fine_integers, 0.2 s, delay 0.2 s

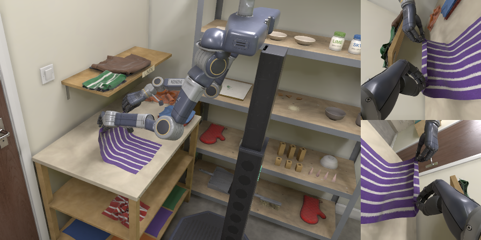R 607 -31 988, 54 3 -84, 32 92 24, 0, tips 15 42 123, 21 56 125, 4 56 124, -13 52 122, -27 54 109. L 605 184 987, 53 -3 -84, -31 92 -23, 0, tips 15 -41 123, 20 -55 125, 4 -56 125, -12 -51 121, -27 -53 110. Base. Camera -222 1259 1837, 31 -80 -50, -91 -40 7
60721,-3129,98775,5125,25273,1939,0,1535,4242,12281,2059,5650,12497,432,5568,12442,-1254,5172,12155,-2737,5392,10880,60493,18396,98679,-4892,25419,-1858,0,1506,-4084,12302,2042,-5521,12526,434,-5600,12541,-1222,-5064,12131,-2728,-5267,10952,0,0,0

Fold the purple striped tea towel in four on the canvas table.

61870,-3140,96553,5099,25126,2005,0,1573,4823,12073,2101,5157,12279,439,5471,12387,-1254,5229,12154,-2721,5455,10880,61591,18360,96383,-4843,25228,-1902,0,1632,-4836,12039,2009,-4921,12321,452,-5298,12431,-1223,-5055,12132,-2720,-5262,10953,10,1,0
